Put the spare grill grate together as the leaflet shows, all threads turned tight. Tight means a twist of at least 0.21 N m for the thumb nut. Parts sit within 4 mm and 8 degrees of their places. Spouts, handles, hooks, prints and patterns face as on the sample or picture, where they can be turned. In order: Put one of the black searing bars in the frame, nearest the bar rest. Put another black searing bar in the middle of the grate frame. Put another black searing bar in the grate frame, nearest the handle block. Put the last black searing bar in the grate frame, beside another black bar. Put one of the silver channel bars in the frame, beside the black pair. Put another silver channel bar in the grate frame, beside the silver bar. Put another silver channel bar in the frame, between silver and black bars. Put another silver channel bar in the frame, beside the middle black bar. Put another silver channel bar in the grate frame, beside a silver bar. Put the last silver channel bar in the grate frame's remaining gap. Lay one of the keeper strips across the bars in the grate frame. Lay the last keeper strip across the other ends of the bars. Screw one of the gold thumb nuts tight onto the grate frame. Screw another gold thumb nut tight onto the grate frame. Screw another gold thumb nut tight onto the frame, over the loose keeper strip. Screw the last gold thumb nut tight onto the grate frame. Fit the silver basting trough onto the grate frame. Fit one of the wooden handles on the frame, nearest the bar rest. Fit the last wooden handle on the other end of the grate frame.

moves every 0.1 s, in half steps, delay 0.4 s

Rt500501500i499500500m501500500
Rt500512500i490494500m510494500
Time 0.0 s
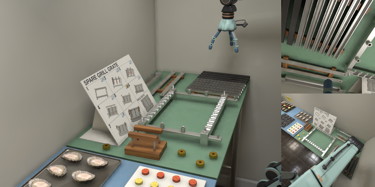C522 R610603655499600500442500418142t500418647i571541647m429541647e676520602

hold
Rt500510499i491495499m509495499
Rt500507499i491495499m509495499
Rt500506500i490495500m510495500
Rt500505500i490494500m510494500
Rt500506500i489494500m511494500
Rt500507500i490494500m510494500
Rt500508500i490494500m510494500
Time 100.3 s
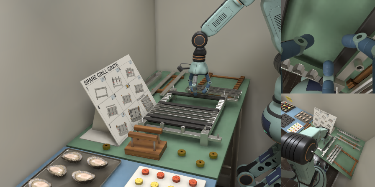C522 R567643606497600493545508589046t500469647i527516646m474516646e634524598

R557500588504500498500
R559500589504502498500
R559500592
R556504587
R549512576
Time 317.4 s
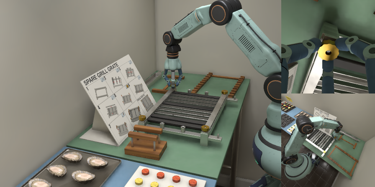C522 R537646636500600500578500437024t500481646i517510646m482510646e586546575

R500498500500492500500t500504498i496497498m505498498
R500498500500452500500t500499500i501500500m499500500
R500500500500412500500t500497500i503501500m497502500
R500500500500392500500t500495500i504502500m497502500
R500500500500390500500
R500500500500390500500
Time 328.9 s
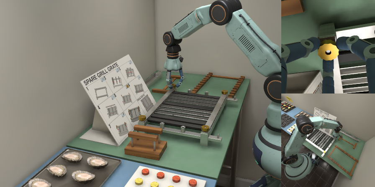C522 R537646636500600501543500410027t500479647i519511647m481511647e586545575

R500500500500588500500m518489490
R500498500500606500500
R500498500500608500500i482491490
R500498500500612500500
R500498500500614500500
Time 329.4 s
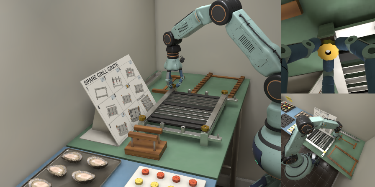C522 R537646636500600500519500402023t500480646i517509647m483510646e586545575

R500498500500612500500
R500498500500612500500
R500498500501610498500
R500498500501610498500
R500500500500612500500
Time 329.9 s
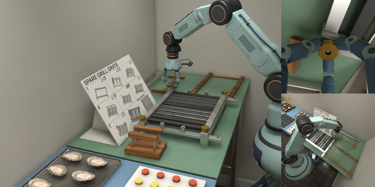C522 R537646636500600500425500434023t500480646i517509647m483510646e586546575

R500498500500612500500
R500498500500610500500
R500500500500612500500
R500498500501610498500
R500498500501610498500
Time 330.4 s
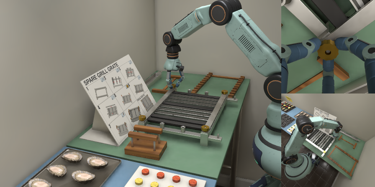C522 R537646636500600500405500531023t500480646i517509647m483510646e586546575

R500500500502608501500
R500498500502610501500
R500498500500610500500
R500500500500610500500
R501498498500610500500
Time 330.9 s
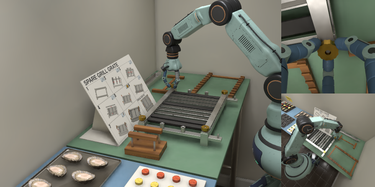C522 R537646636500600500480500598023t500480646i517509647m483510646e586546575

R500498500501610498500
R500498500501610498500i481492490m516489491
R500498500500612500500
R500500500500610500500
R501498498500610500500
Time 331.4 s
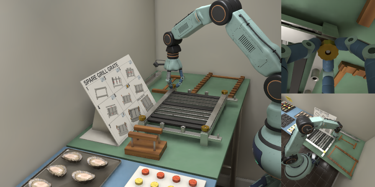C522 R537646636500600500574500567023t500480646i517509647m483510646e586546575

R501498498501610498500
R500500500501604498500
R500498500500564500500
R500498500500524500500
hold
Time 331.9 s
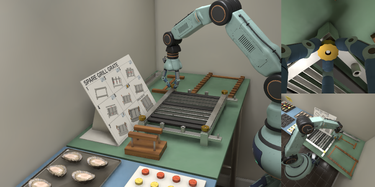C522 R537647636500600500595500470023t500480646i517510647m482510646e586546575

hold
Ri482490490m518490490
hold
hold
hold
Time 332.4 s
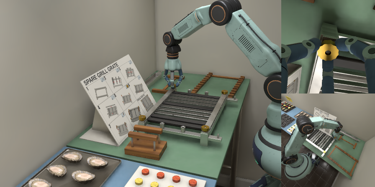C522 R537647636500600500576500435023t500480646i517510647m482510646e586546575

hold
Rt500507497i491495496m509495496
R498498499500492500500t500499500i499500500m501500500
R498498499500452500500t500498500i502501500m498501500
R500498500500412500500t500496500i503502500m497502500
R500498500499394502500t500496500i503501500m497502500
R501500498499390502500t500498500i502500500
R500500500500390500500t500499500i503501500m498501500
R500500500500388500500
R500500500500386500500t500499500
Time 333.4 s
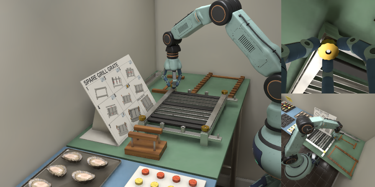C522 R537646636500600500597500475030t500477646i519512647m480511647e586546575

R500502500499388502500
R500500500497388500500
R502500501500388500500
R500500500500390500500
R500500500500388500500
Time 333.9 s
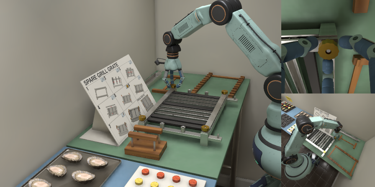C522 R537646636500600501570500571035t500475646i523513647m477512647e586545575

R500500500500390500500
R500500500500390500500
R500500500498388499500
R500500500498390499500
R500500500499390502500
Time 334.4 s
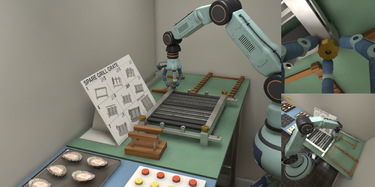C522 R537646636500600501474500596036t500474646i523514647m477512647e586545575

R500500500499390502500
R500500500500390500500
R500500500500390500500
R500500500500388500500
R500500500500388500500
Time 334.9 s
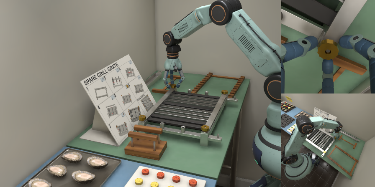C522 R537646636500600500403500525036t500474646i523514647m477512647e586545575

R500500500500390500500
R500500500500388500500
R500500500500388500500
R500500500500392500500
R500500500500390500500
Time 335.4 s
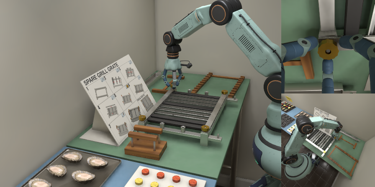C522 R537646636500600500429500429036t500474646i523514647m477512647e586545575

R500500500500394500500
R500500500500434500500
R500500500500478500500
hold
hold
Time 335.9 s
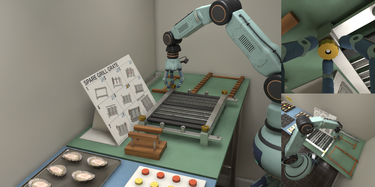C522 R537646636500600500526500403036t500474646i523514647m477512647e586545575

hold
hold
hold
R500502500
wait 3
Rt500504500i495496499m505498499
hold
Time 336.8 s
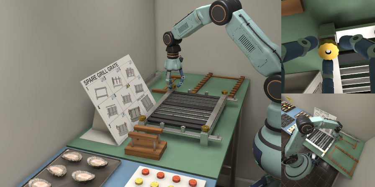C522 R537646636500600500544500410036t500474646i523514647m477512647e586546575

R500498500500502500500t500504501i495497500m505498500
Rt500504500i496498500m504498500
R500500500500502500500t500505500i500501500m499500500
R500500500500510500500t500503499i495497498m504497498
R500500500500548500500t500508496i488493494m512493494
R501500498500588500500t500513493i481490490m518490490
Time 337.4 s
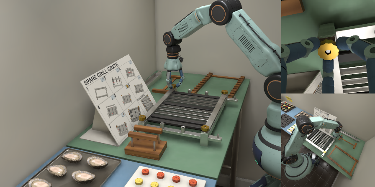C522 R537646636500600500543500410027t500479647i519510647m481511647e586545575

R501500498500606500500t500514493i481490489m518490490
R500500500500610500500m517490491
R500500500500612500500t500513494i482491490
R500500500500612500500
R500500500500610500500
